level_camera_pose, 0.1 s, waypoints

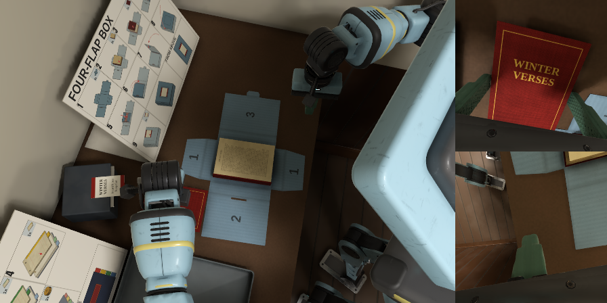R 234 870 476, 5 99 -15, -99 7 14, 0. L -107 919 232, 1 100 1, 18 -1 98, 110. Base. Camera 943, 2 93 38, 100 -3 0
R558718369505599485401507514000 L473730308501600501518499598110 B500500500

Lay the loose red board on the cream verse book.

R558718369504599485401506515000 L473730308501600501518499598100
